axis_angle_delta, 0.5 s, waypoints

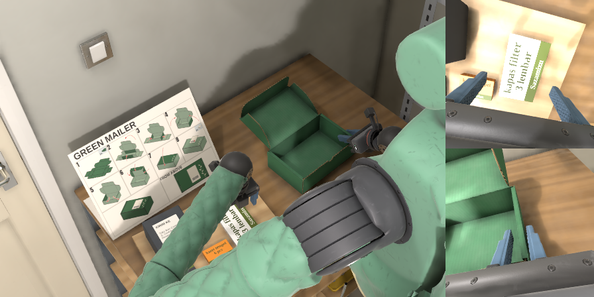R 649 -281 64, 82 14 -56, 17 -99 0, 24. L 558 181 106, 9 1 -100, 1 -100 -1, 110. Base. Camera -337 614 1515, 60 -28 -75, -49 -87 -7

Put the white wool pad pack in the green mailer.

right position: 0.0 0.0 -0.1
left position: 0.4 -0.4 -6.8; rotation: -0.06 0.99 -0.10 5.2
base: 0.0 0.0 0.0
